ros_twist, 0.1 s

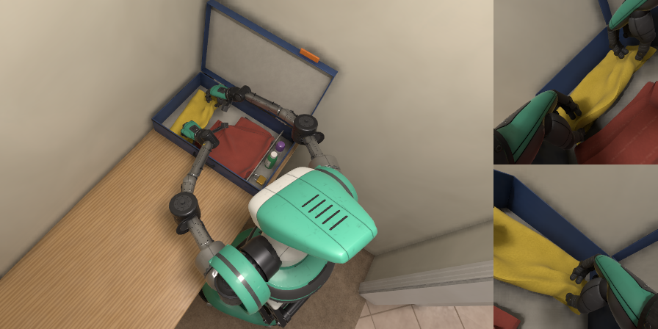R 744 -289 43, 21 5 -98, 95 25 21, 25, tips 15 27 125, 24 66 125, 7 66 125, -10 40 66, -21 39 60. L 661 -96 41, 21 0 -98, -98 -1 -21, 24, tips 15 -28 124, 24 -66 125, 6 -67 125, -10 -41 66, -21 -39 59. Base. Camera 58 330 1265, 24 -38 -89, -66 -74 14

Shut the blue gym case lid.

right_twist: {linear: {x: -0.001, y: 0.000, z: 0.076}, angular: {x: -0.03, y: 0.09, z: 0.00}}
right_gripper: {position: 0.025}
right_thumb: {thumb_x: 0.000, thumb_y: 0.000, thumb_z: 0.000}
right_index: {index_x: 0.000, index_y: 0.000, index_z: 0.000}
right_middle: {middle_x: 0.000, middle_y: 0.000, middle_z: 0.000}
right_ring: {ring_x: 0.000, ring_y: 0.000, ring_z: 0.000}
right_little: {little_x: 0.000, little_y: 0.000, little_z: 0.000}
left_twist: {linear: {x: 0.000, y: 0.000, z: 0.071}, angular: {x: 0.00, y: 0.00, z: 0.00}}
left_gripper: {position: 0.024}
left_thumb: {thumb_x: 0.000, thumb_y: 0.000, thumb_z: 0.000}
left_index: {index_x: 0.000, index_y: 0.000, index_z: 0.000}
left_middle: {middle_x: 0.000, middle_y: 0.000, middle_z: 0.000}
left_ring: {ring_x: 0.000, ring_y: 0.000, ring_z: 0.000}
left_little: {little_x: 0.000, little_y: 0.000, little_z: 0.000}
cmd_vel: {linear: {x: 0.000, y: 0.000}, angular: {z: 0.00}}
